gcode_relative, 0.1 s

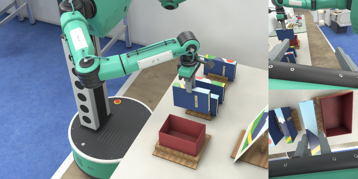R 660 -308 248, 7 0 -100, 2 -100 0, 26. L 441 205 339, -10 -99 -7, -96 11 -27, 110. Base. Camera 1125 -1441 1338, -40 63 -67, 87 48 -8

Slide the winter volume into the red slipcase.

T1 G91 G1 X0.3 Y-12.8 Z0.0 A0.2 B-0.2 C0.2 S0.3
T2 G91 G1 X0.0 Y0.6 Z-0.1
